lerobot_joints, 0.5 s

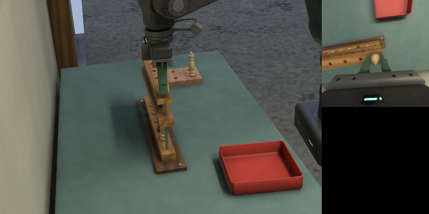R joints -25 35 67 0 78 24, 586 168 212, 0 0 -100, -1 100 0, 28. Torso joints 396. Base. Camera 620 1335 736, -2 -90 -44, -100 5 -6
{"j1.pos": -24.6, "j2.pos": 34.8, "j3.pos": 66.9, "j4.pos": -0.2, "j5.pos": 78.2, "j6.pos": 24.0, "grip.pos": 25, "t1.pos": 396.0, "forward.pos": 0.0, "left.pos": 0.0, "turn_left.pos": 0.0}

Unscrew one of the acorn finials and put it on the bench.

{"j1.pos": -24.5, "j2.pos": 34.9, "j3.pos": 67.1, "j4.pos": 0.0, "j5.pos": 77.8, "j6.pos": -43.9, "grip.pos": 15, "t1.pos": 395.9, "forward.pos": 0.0, "left.pos": 0.2, "turn_left.pos": 0.0}
